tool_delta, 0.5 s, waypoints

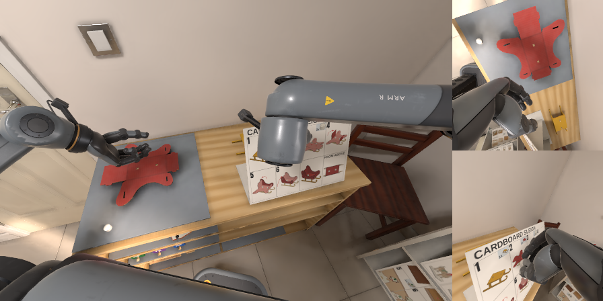R 152 364 330, -6 94 34, 80 -16 58, 14, tips 15 31 124, 25 61 124, 6 61 124, -14 43 56. L -242 373 345, 79 27 55, 22 -96 16, 29, tips 16 -24 124, 26 -70 125, 6 -69 125, -13 -40 67. Base. Head 10 50. Camera 648, 0 77 64, 100 0 0

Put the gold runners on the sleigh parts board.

R500500501500500500486t501515496i499493498m500492496r500500500 L523443678500500500501t500500500i500500500m500500500r500500500 B500500500 E500499
